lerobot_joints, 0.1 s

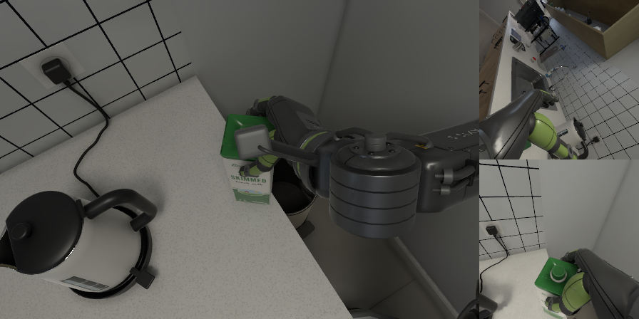R joints -11 131 45 98 88 -96 119, 459 -386 1069, 54 8 -84, 15 -99 0, 62, tips 15 10 125, 21 87 125, 4 87 125, -13 87 122, -27 83 109. L joints 98 36 -37 124 51 -94 143, 434 81 1158, 56 -83 -5, -83 -56 8, 96, tips 15 12 123, 21 -106 124, 4 -106 125, -13 -107 122, -28 -104 102. Torso joints 153. Camera 387 -197 1480, 18 -37 -91, -96 -26 -8
{"right_j1.pos": -10.7, "right_j2.pos": 130.7, "right_j3.pos": 45.0, "right_j4.pos": 98.0, "right_j5.pos": 88.4, "right_j6.pos": -95.5, "right_j7.pos": 118.5, "right_grip.pos": 65, "right_thumb_x.pos": 15.1, "right_thumb_y.pos": 10.0, "right_thumb_z.pos": 124.5, "right_index_x.pos": 21.0, "right_index_y.pos": 87.1, "right_index_z.pos": 125.4, "right_middle_x.pos": 3.8, "right_middle_y.pos": 87.0, "right_middle_z.pos": 125.3, "right_ring_x.pos": -12.7, "right_ring_y.pos": 86.7, "right_ring_z.pos": 121.6, "right_little_x.pos": -27.5, "right_little_y.pos": 83.2, "right_little_z.pos": 109.4, "left_j1.pos": 98.5, "left_j2.pos": 35.8, "left_j3.pos": -36.7, "left_j4.pos": 124.3, "left_j5.pos": 51.1, "left_j6.pos": -93.8, "left_j7.pos": 142.9, "left_grip.pos": 100, "left_thumb_x.pos": 15.0, "left_thumb_y.pos": 12.0, "left_thumb_z.pos": 123.1, "left_index_x.pos": 21.1, "left_index_y.pos": -105.6, "left_index_z.pos": 124.2, "left_middle_x.pos": 4.0, "left_middle_y.pos": -106.2, "left_middle_z.pos": 125.3, "left_ring_x.pos": -12.6, "left_ring_y.pos": -106.9, "left_ring_z.pos": 121.5, "left_little_x.pos": -28.2, "left_little_y.pos": -104.4, "left_little_z.pos": 102.2, "t1.pos": 152.8}

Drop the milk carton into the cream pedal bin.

{"right_j1.pos": -10.6, "right_j2.pos": 130.8, "right_j3.pos": 45.0, "right_j4.pos": 97.7, "right_j5.pos": 88.5, "right_j6.pos": -95.6, "right_j7.pos": 118.2, "right_grip.pos": 49, "right_thumb_x.pos": 15.9, "right_thumb_y.pos": 28.3, "right_thumb_z.pos": 122.4, "right_index_x.pos": 21.0, "right_index_y.pos": 76.8, "right_index_z.pos": 125.3, "right_middle_x.pos": 4.0, "right_middle_y.pos": 79.5, "right_middle_z.pos": 124.3, "right_ring_x.pos": -12.5, "right_ring_y.pos": 84.5, "right_ring_z.pos": 121.7, "right_little_x.pos": -27.5, "right_little_y.pos": 83.2, "right_little_z.pos": 109.3, "left_j1.pos": 98.5, "left_j2.pos": 35.8, "left_j3.pos": -36.7, "left_j4.pos": 124.4, "left_j5.pos": 51.1, "left_j6.pos": -93.8, "left_j7.pos": 142.9, "left_grip.pos": 100, "left_thumb_x.pos": 15.0, "left_thumb_y.pos": 12.0, "left_thumb_z.pos": 123.1, "left_index_x.pos": 21.1, "left_index_y.pos": -105.6, "left_index_z.pos": 124.2, "left_middle_x.pos": 4.0, "left_middle_y.pos": -106.2, "left_middle_z.pos": 125.3, "left_ring_x.pos": -12.6, "left_ring_y.pos": -106.9, "left_ring_z.pos": 121.5, "left_little_x.pos": -28.2, "left_little_y.pos": -104.4, "left_little_z.pos": 102.2, "t1.pos": 152.8}
